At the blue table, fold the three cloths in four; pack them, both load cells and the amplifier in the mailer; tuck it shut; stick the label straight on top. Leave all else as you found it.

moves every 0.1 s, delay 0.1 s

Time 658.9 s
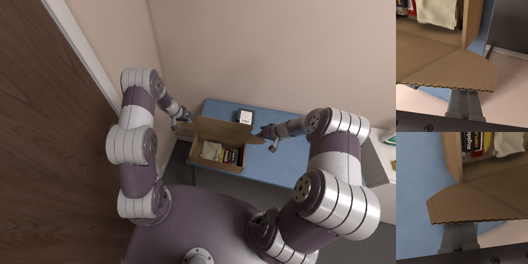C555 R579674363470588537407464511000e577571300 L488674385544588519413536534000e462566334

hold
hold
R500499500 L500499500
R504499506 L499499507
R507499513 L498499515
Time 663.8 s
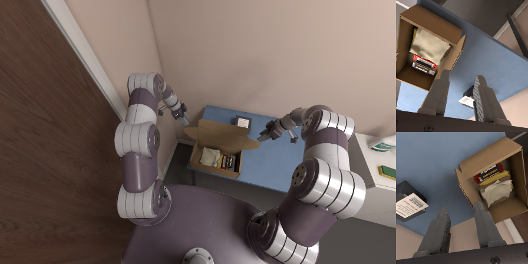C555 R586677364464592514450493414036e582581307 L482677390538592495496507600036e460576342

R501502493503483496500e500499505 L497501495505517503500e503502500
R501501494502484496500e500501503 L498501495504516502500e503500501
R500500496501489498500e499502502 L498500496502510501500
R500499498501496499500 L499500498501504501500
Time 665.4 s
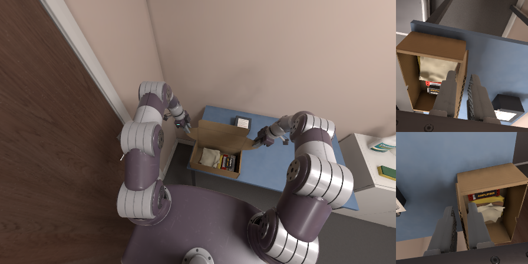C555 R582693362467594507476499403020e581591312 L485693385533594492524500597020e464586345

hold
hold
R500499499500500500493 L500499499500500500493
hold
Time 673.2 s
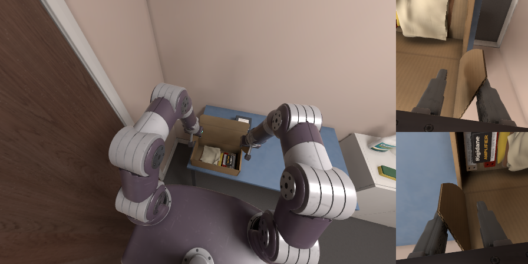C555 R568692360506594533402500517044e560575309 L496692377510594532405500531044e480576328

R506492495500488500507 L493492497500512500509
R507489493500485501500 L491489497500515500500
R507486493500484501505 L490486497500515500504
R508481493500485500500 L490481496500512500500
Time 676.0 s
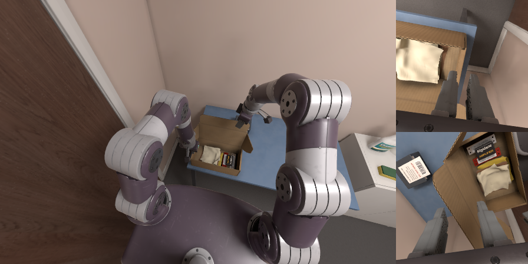C555 R552651371496598521454517413044e554553303 L489704355504599516403500525010e480579325

R487508513500486491500 L501524500500500500497
R489509512499487491500 L501523500
R493505507499491494500 L500514499501500500497
hold
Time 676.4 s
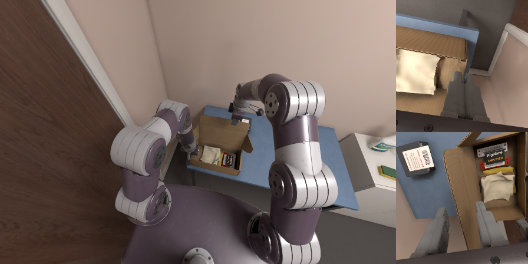C555 R547654376505598519475520405040e549558308 L489714354504599516403500524000e480589326

R500499498
hold
L501499499
hold
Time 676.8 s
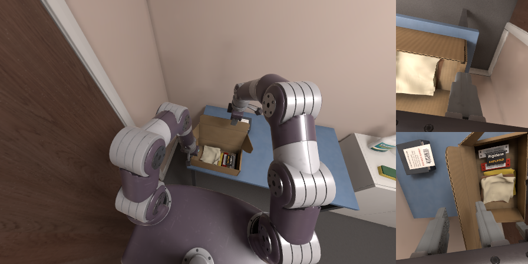C555 R546654377505598520476520405040e548558309 L489714354504598517403500524000e480591325

hold
R501499499
hold
hold
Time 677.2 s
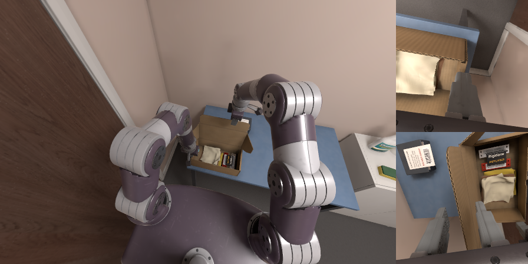C555 R547655377505598519476520405040e548559308 L489714354504598517403500524000e480591325

hold
hold
R500505500500500500494 L500502499
R501511502499500500500 L500505499
R501513502 L500506500
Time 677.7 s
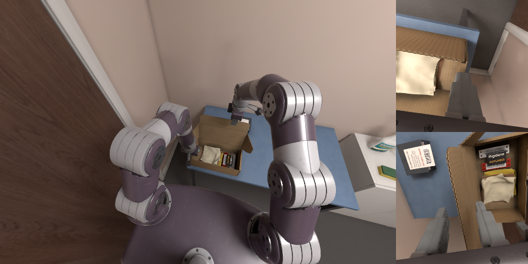C555 R547655377505598519476520405038e548559309 L489714354504598517403500524000e480591325

R501513503499500501494 L500506500
R501513502498500501500 L500506500
R501512502499500501494 L500505499
R501507501500500500500
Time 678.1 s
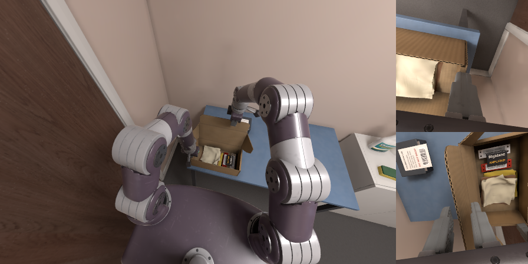C555 R547661378504598517476518404028e548564313 L489717355504599517403500524000e480594325

R500502501500500500496
hold
hold
R500499499
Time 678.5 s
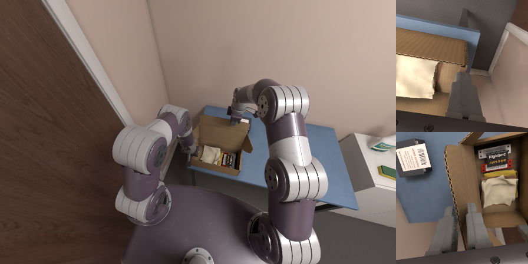C555 R547663379504599517476517404018e548565314 L489717355504599517403500524000e480594326

hold
R500499499500500500494
hold
R500499499500500500496
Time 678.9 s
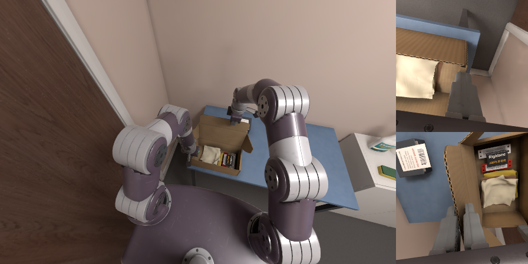C555 R547663379504599517476517404012e548565314 L489717355504599517403500524000e480594326

hold
R500499500500500500497
L500504499
R500499501
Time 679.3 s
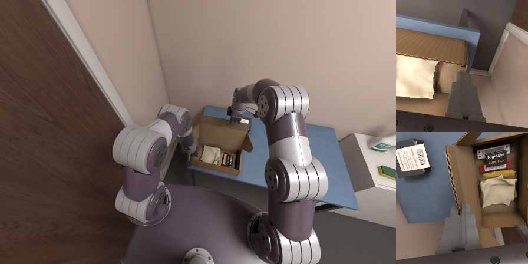C555 R547663379504599516476516404003e549565315 L489717355504598517403500524000e480594326

hold
R500499500501500499497
hold
hold
R500499498505500498504
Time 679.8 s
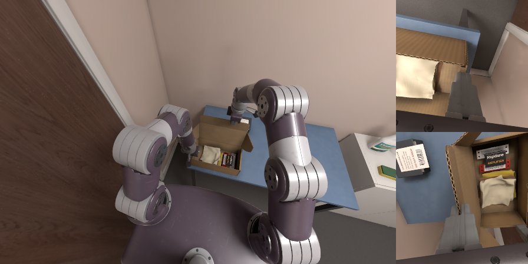C555 R547663379504599515476516404002e548566315 L489717355504598517403500524000e480594326

R499499495509500497500
R499499493511500497500
R499500493510500497500
R500501494510500497500
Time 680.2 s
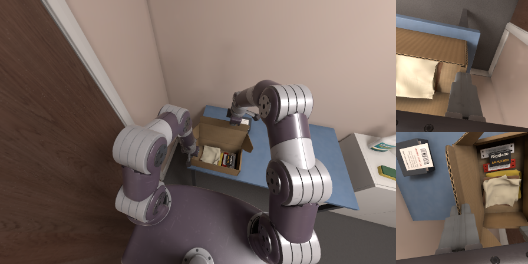C555 R547663377506597524476524406003e548562312 L490717355504598517403500524000e480594326

R499501494510500497504
R499502493512500496500
R499503494513500496500
R499504494514500496500
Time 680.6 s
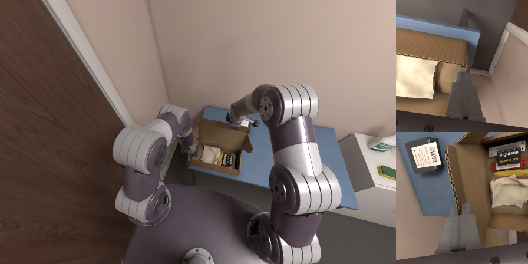C555 R546664375509592537477538410003e546559307 L490717355504598517403500524000e481594326

R499505494514500496500
R499506495514500496500
R499506495515500496500
R500508495515500496500
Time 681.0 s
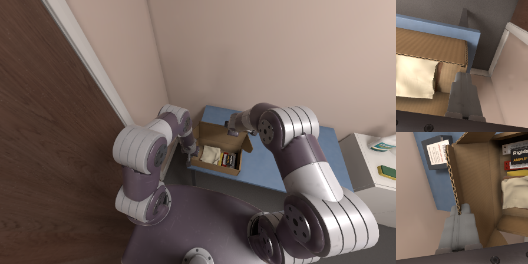C555 R545665372513585552479553418002e545566295 L490717355504598517403500524000e480594327

R500508496513500496500e501527474
R500506498508500498500e500514490
Re500504500
R501503501
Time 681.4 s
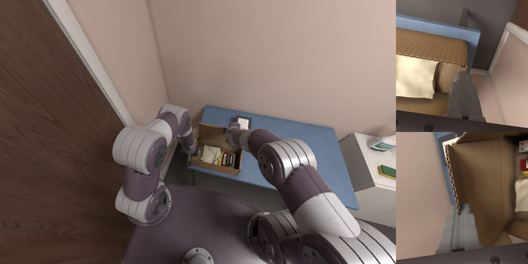C555 R545666370517571568482570431002e545576284 L490716356504598517403500524000e480593327

hold
R502503500501500499500
R502506498506500497500e498505502
R502508497511501496500e495507504
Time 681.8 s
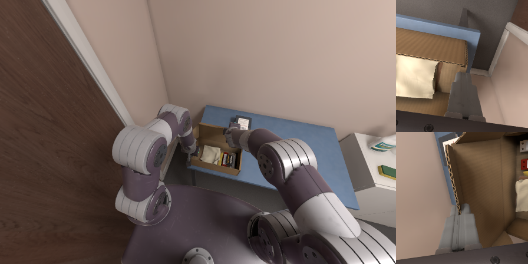C555 R545666370517571568483570431002e545576284 L490716356504598517403500524000e481593327

R501510497513501496500e493509508
R501511498512500496500e492512511
R502512498510500496500e492512513
R502512498508500497500e493513513
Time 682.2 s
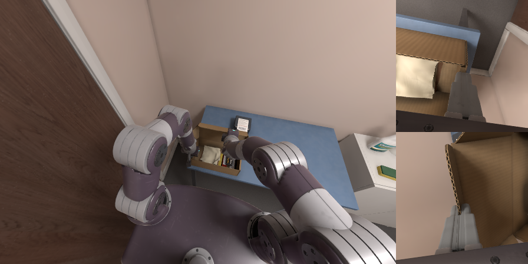C555 R544670369520556581486583446002e543581285 L490718356504598517403500524000e481595327

R501512498505501498500e494513511
R501512498503501499500e495511509
R502511499500500499500e497507507
hold
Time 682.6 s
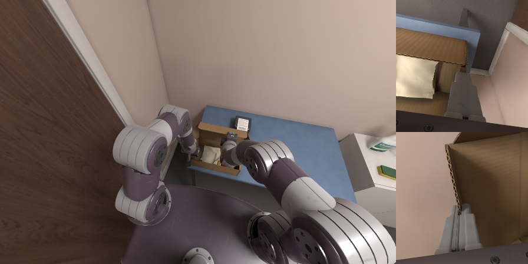C555 R544672368522544587489590457003e541585289 L490717356504598517403500524000e480594327

hold
R502506499
R502506500
R503506504
R504505509
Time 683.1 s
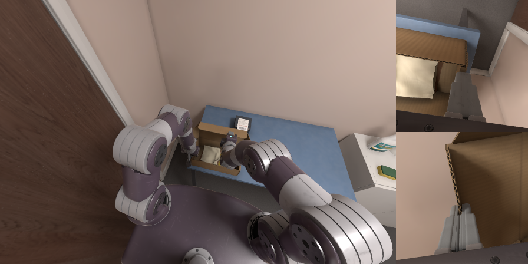C555 R544672368522543587489590458004e541585289 L490717356504598517403500524000e481594327

R505506512e501502512
R505506513e501502514
R505508512e501503514
R505508511e501503512
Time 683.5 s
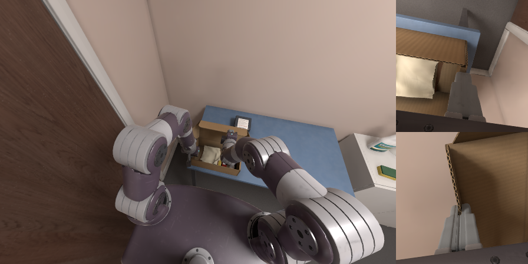C555 R545673373522543587489590458003e541586293 L490718356504598517403500524000e481595327

R504507506e501503508
Re500501504
hold
hold
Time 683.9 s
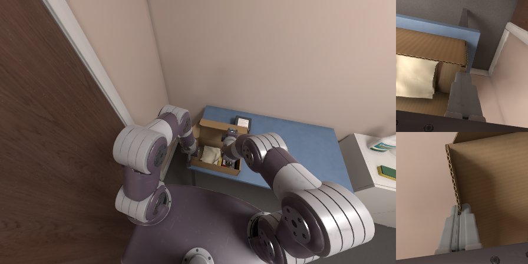C555 R546673376522543587489590458003e541587295 L490718356504598517403500524000e481595327

R500501494494500501500
R499496488489500502500
R498492486486501503500
R499493487484501503500
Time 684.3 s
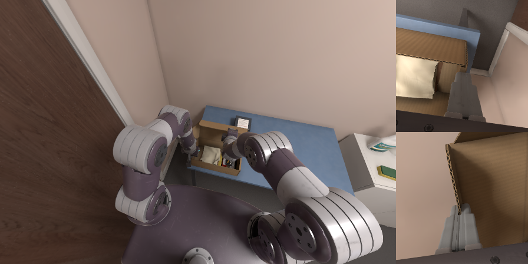C555 R546672374521548585488588453002e542583294 L490718355504598517403500524000e481595327

R500492491483501504500
R500492493483500504510
R501492495485500504500
R501491498487500503524
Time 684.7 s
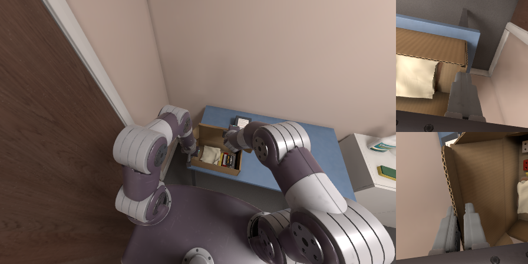C555 R545668369518568571484573434012e543571292 L490718355504598517403500524000e481595327

R500492500488500502500
R499491500490500502520
R499487497491501503500
R498482493491501503503
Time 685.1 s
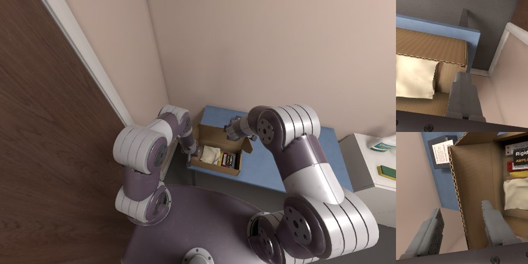C555 R545664368515581557481559421056e544562296 L489718355504598517403500524000e480594326

R498478491490500502500
R498478490491500502500
R498487493
R499495497498500500500
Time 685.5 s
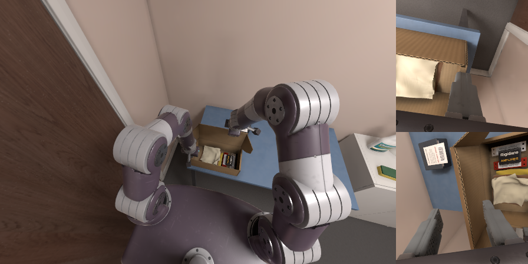C555 R544656365512588546478548415059e544550298 L489718355504598517403500524000e480595326

R500499499499500500500
hold
hold
R509500497499499502495 L497490499
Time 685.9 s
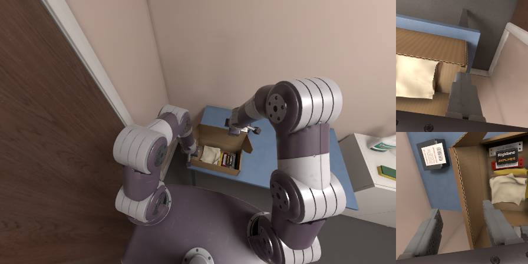C555 R544656365511589545478547414059e544549298 L489718355504598517403500524000e480594326

R517501493499498504500 L495476499500501500500
R521501491499498505494 L492469502500505499500
R520501490498499505500 L490474502500508498500
R513500494 L492484501500506498500
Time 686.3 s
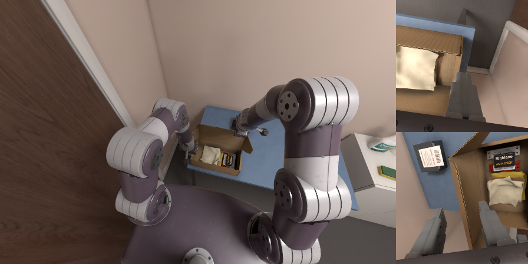C555 R550656362505590544478544413048e548548297 L487709355506598516404501529000e478587325

hold
Re500503498 L499500499500501500500
R500500499 L500500499
L500499499
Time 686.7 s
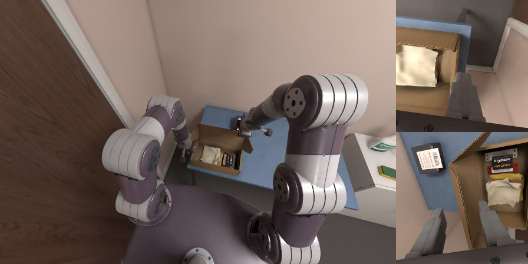C555 R553655361504590543477542412048e551546297 L486706355508598516405502532000e476583325

Re500505493
Re500508490
Re501511487
hold
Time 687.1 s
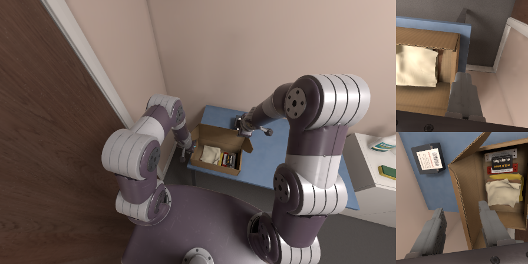C555 R553655361504590543477542412048e551546297 L485705356508598516405502533000e475582325

hold
hold
R501501498500499500494 L499498500500501500500
R508502496499499502500 L493493503500507498500
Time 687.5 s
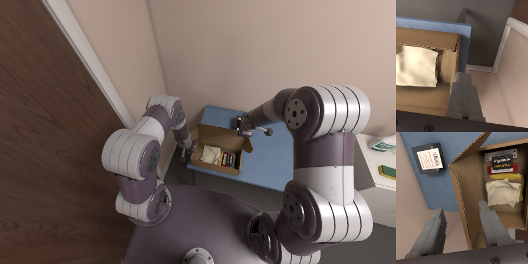C555 R553655362504590543477543412048e551549294 L486705356508598516405502533000e475582326

R517502493498499504495 L487486506501513496500
R522502491498498505500 L483482507501516495500
R522501490498498506494 L483480506501518496500
R522500490499497507500 L484481505501518496500
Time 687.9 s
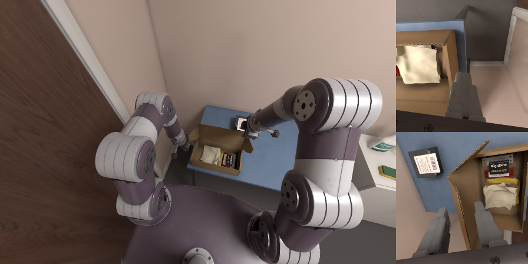C555 R559656359500592540477539411031e555547295 L480700358516598515413507550000e469579324

R522500490499497506494 L485482505501517496500
R521501491498498505500 L490485509504516497500
R520503493498498505496 L496488513506516499500
R518508497498498505500 L499489515507517500500
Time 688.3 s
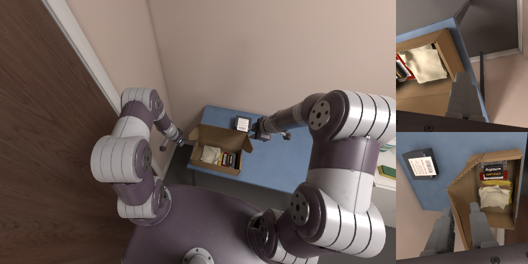C555 R568657356490592538477535409021e562550291 L475693362525596514429508570000e461575325

R515513500498498506496e509507506 L499489514508517500500e496497499
R513516503498499506500 L499489513508516500500
R513517504497499506496 L499489513508516499500
R512518504497499506500 L499488514508516499500
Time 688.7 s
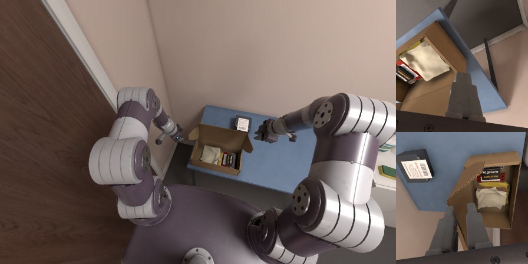C555 R574662356481592535476530408013e569555294 L475688368529594518448500585000e459573324

R512517504498499507496 L499489513508516499500
R512517504498498507500 L500488513508516500500
R512517504498498506500 L500489513508516500500
R512518504498499506500 L502492513507516499500
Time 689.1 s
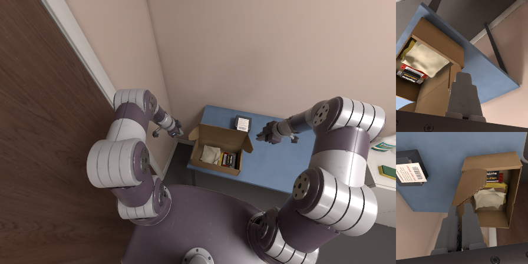C555 R580670359471591530476524406009e576563300 L475684374534592521469490595000e458574322

R512517504498499506497 L505496512505517498500
R512517504498499506500 L509501512503517498500
R511517504498499506497 L513506511501517498500
R505518503499499504500 L515508510501518498500
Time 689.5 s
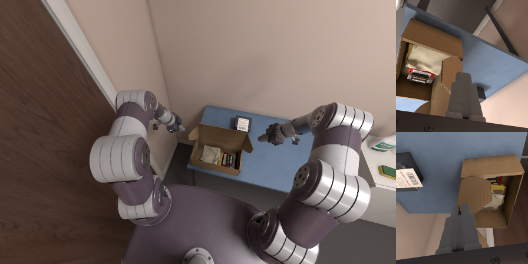C555 R585677361463589526476518405000e583572305 L477683380541590517493485599000e457577325

R497519502500500502500 L515508510501518498500
R490519501 L514507510501518498500
R488518501 L512507509501516498500
R492511500 L508504506501510498500
